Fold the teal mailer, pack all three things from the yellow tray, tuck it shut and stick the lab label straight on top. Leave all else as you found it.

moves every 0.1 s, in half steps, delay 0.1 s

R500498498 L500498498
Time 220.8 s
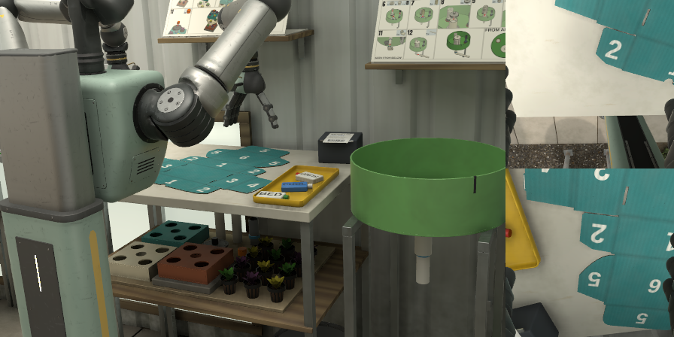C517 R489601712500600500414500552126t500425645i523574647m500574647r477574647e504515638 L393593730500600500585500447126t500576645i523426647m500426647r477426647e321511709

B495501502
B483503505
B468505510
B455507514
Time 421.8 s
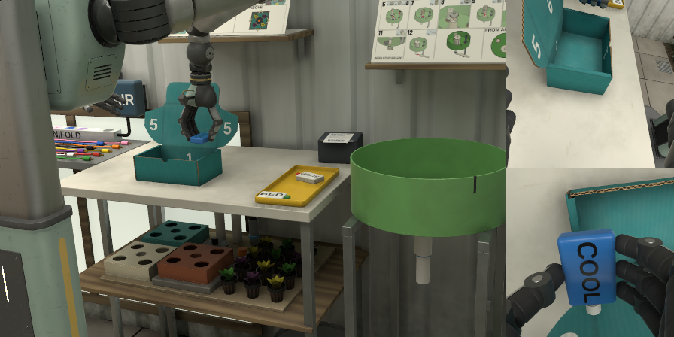C517 R447607707494600503411493546040t500470645i523528647m500528647r477529647e494505655 L378590743576547455456486411126t500577644i523426647m500425646r477426647e281526712

R411506543502498501500e425510556
R433504532e442510540
R457502518
R481500506
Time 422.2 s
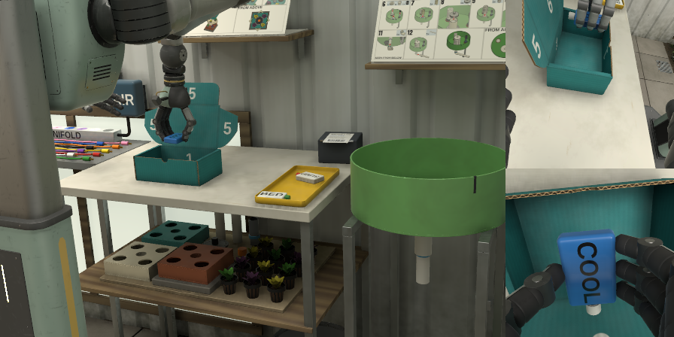C517 R431608715494600503411493545040t500470645i523528647m500528647r477529647e483506663 L378590743576546455456486411126t500577644i523426647m500425646r477426647e281526712

hold
hold
hold
hold
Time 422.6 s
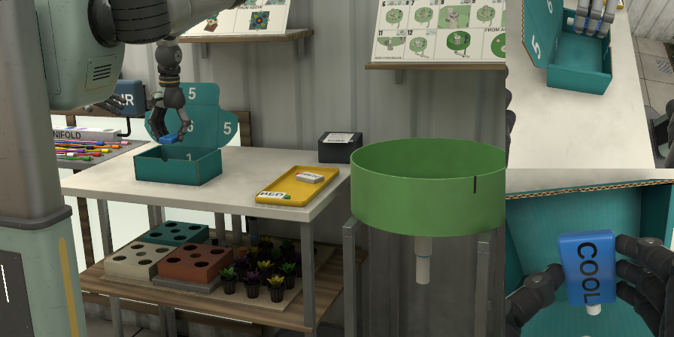C517 R429608716493600503411492545040t500470645i523528647m500528647r477529647e481507664 L378590743576547455456486411126t500577644i523426647m500425646r477426647e281526712

hold
R495510503
R488526509
R484548512
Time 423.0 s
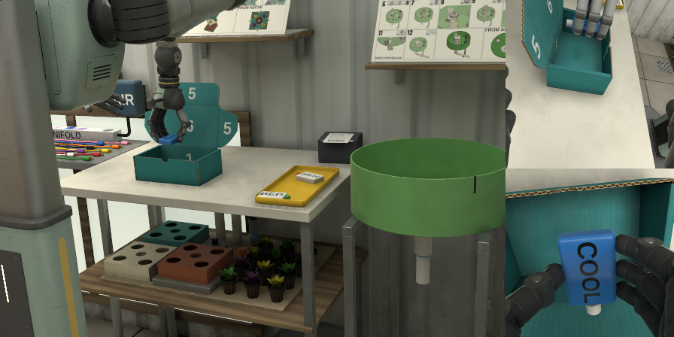C517 R428610717493600503411492545040t500470645i523528647m500528647r477529647e480508664 L378590743576547455456486411126t500577644i523426647m500425646r477426647e281526712

R485566514
R490578511
R495578503e473550515
R500560498e479534509
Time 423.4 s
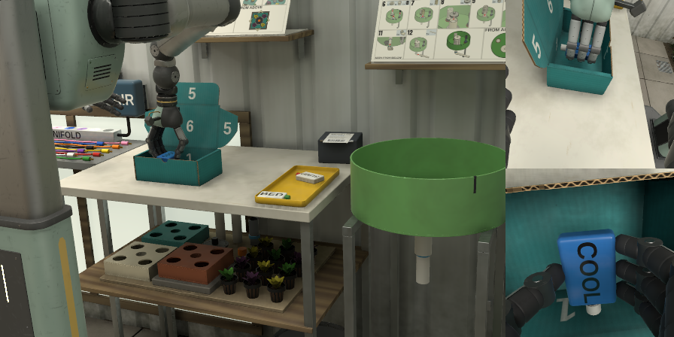C517 R425627720493600503411493545040t500470645i523528647m500528647r477529647e473520669 L378590743576547455456486411126t500577644i523426647m500425646r477426647e281526712

R501540498e487528505
R501524498
R501514496
R501506496
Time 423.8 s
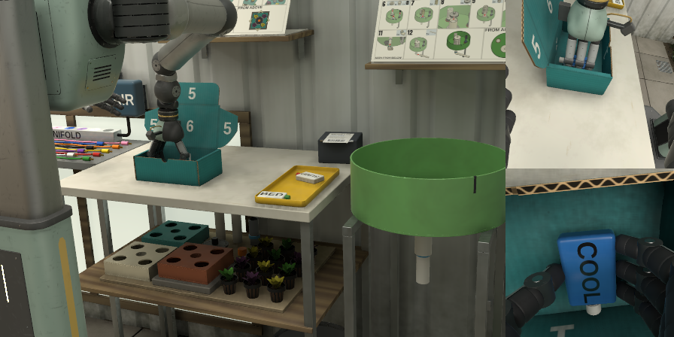C517 R425634720493600503411493545040t500470645i523528647m500528647r477529647e472523669 L378590743576547455456486411126t500577644i523426647m500425646r477426647e281527712

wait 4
Rt500506499i500496499m500496499r500496499 Lt500496500i500504500m500504500r500504500
Rt500499500i500499500m500499500r500499500 Lt500492500i500507500m500508500r500507500
Ri500501500m500501500r500501500 Lt500490500i500509500m500510500r500510500
Lt500489500i500510500m500510500r500510500
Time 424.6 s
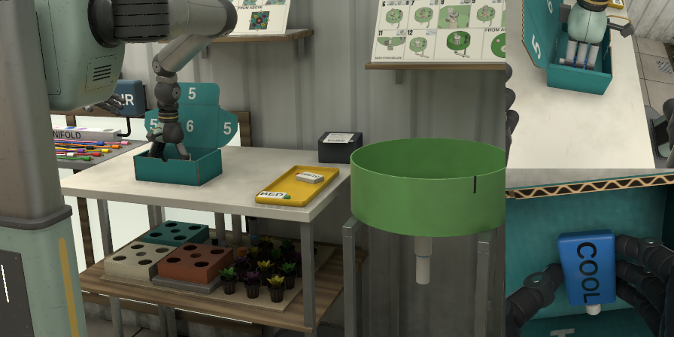C517 R425635720493600503411492545042t500469645i523528647m500528647r477529647e472524669 L378590743576547455456486411124t500572645i523430647m500430647r477430647e281526712

Rt500500499i500502500m500502500r500502500 Lt500491500i500510500m500510500r500510500
Rt500499500i500502500m500502500r500502500 Lt500492500i500510500m500510500r500510500
Rt500497500i500503500m500503500r500503500 Lt500494500i500511500m500511500r500511500
Lt500494500i500511500m500511500r500511500
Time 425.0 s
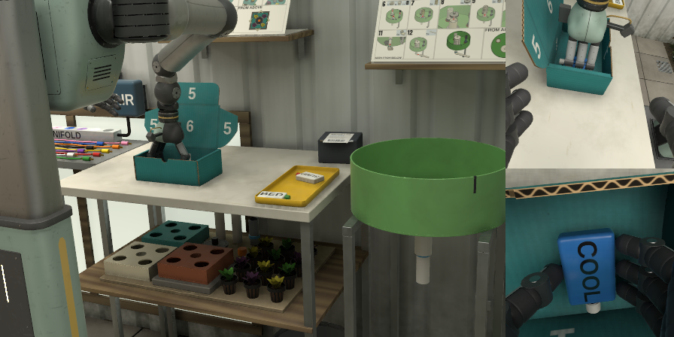C517 R425635720493600503411492545045t500468645i523530647m500530647r477531647e472524669 L378590743576547455456486411100t500561645i523443647m500443647r477443647e281527712

Rt500498500i500502500 Lt500493500i500511500m500512500r500511500
Lt500492500i500511500m500512500r500511500
Lt500491500i500511500m500512500r500511500
Lt500491500i500511500m500511500r500512500
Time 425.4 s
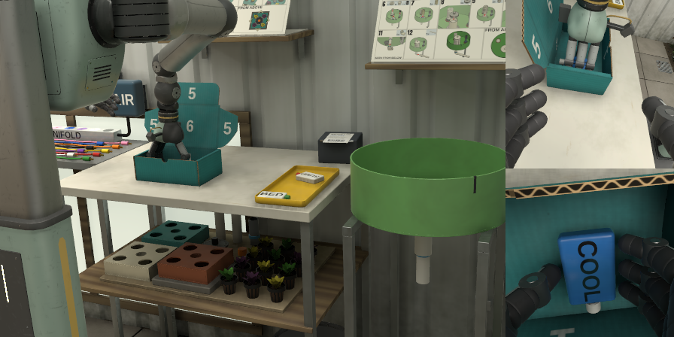C517 R425634720493600503411492545049t500466645i523532647m500532647r477533647e472524669 L378590743576547455456486411079t500554645i523456647m500457647r477456647e281527712

Lt500490500i500512500m500511500r500512500
Lt500490500i500505500m500505500r500505500
Lt500490500i500505500m500505500r500505500
Lt500490500i500504500
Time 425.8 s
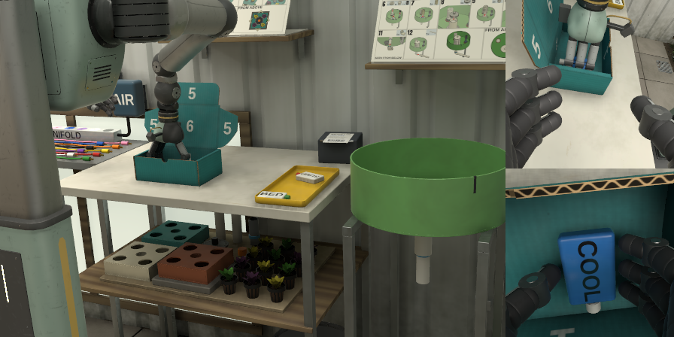C517 R425635720493600503411492545049t500466645i523532647m500532647r477533647e472524669 L378590743576547455456486411057t500544646i523468647m500469647r477469647e281527712

Lt500489500
Lt500497499i500503499m500503499r500503499
Lt500489497i500506498m500507498r500507498
Lt500497499i500500499m500500501r500501500
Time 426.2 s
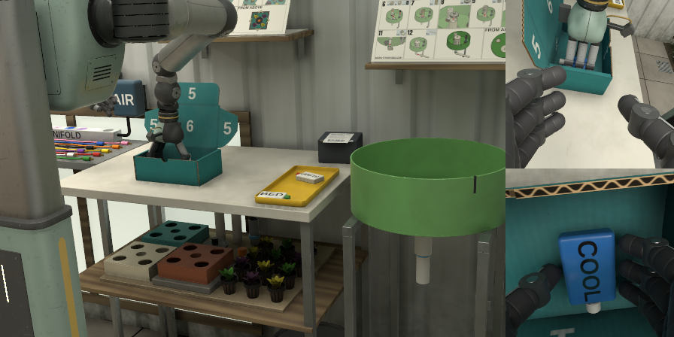C517 R425635720493600503411492545049t500466645i523532647m500532647r477533647e472524669 L378590743576547455456486411043t500533645i523473646m500473646r477472646e281527712

Lt500495499i500501500m500501500r500501500
Lt500500501i500497501m500497501r500497501
R500492498
R500482498
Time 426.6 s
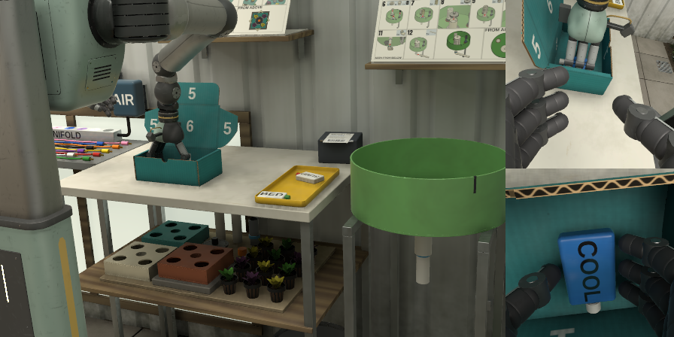C517 R425635720493600503411492545049t500466645i523532647m500532647r477533647e472524669 L378590743576547455456486411037t500529644i523474646m500474646r477474646e281527712

R501464498
R503442495
R510422489
R518406481e529438485
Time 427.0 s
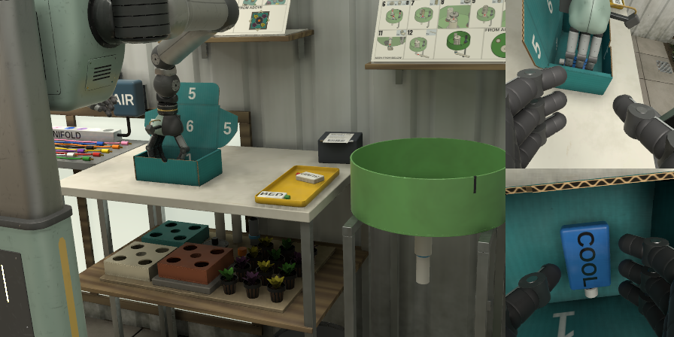C517 R425627720493600504411492545049t500466645i523532647m500532647r477533647e474520668 L378590743576547455456486411039t500529645i523472647m500472647r477472647e281527712

R539414466
R566442450498496499500
R586466439498492499500
R594478437500490500500e576474439
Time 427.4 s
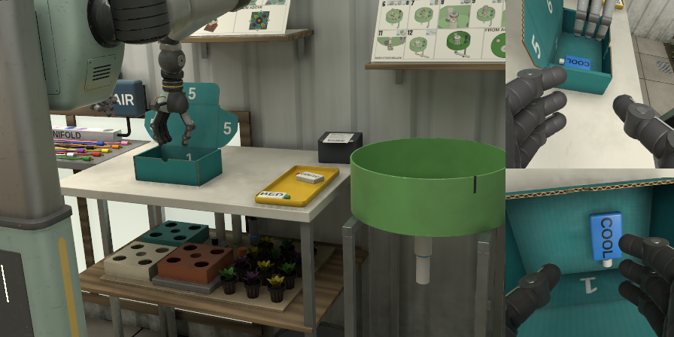C517 R433610714494600503410493544049t500466645i523533647m500533647r477533647e485508662 L378590743576546455456486411039t500529645i523472647m500472647r477472647e281526712

R595484439500490500500
R593488441498488500500
R595490441498488500500
R598492442500486498500e555486428
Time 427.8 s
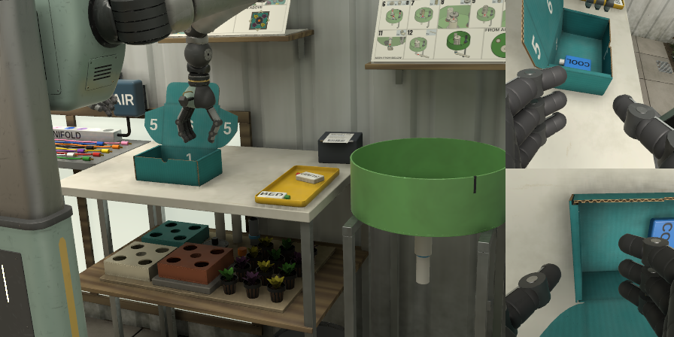C517 R454607701494600503407493536049t500466645i523533647m500533647r477533647e501503647 L378590743576547455456486411039t500529645i523472647m500472647r477472647e281526712

R598496446500480498500e547486429
R600498454498474499500e537492438
R604502461498466499500e530492444
R606504469500454498500
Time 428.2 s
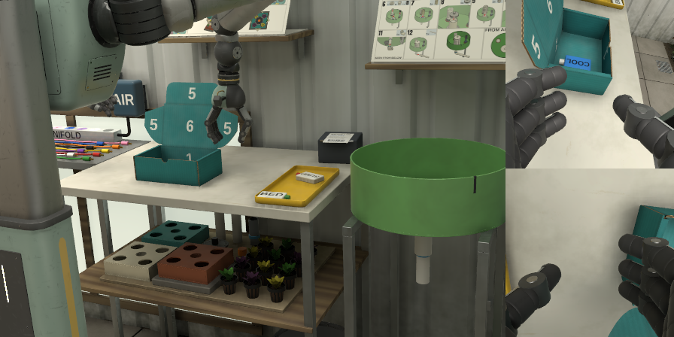C517 R476606689494600501403494522049t500466645i523533647m500533647r477533647e512501630 L378590743576547455456486411039t500529645i523472647m500472647r477472647e281526712

R608506477501446496500e521506458
R609506481501442496500e517514467
R609510485499440496500e515520474
R610514487501440496500e510520481
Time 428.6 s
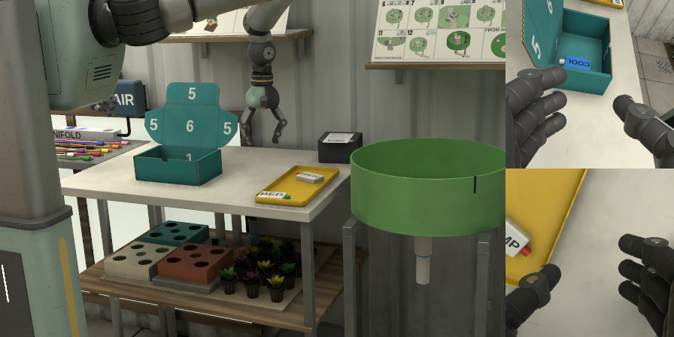C517 R502607684496600500402496479049t500466645i523533647m500533647r477533647e518502618 L378590743576547455456486411039t500529645i523472647m500472647r477472647e281526712

R605522492501444498500e508528490
R600532497501446498500e504532501
R584534499501452498500e499526513
R558524501501466496500e500526508
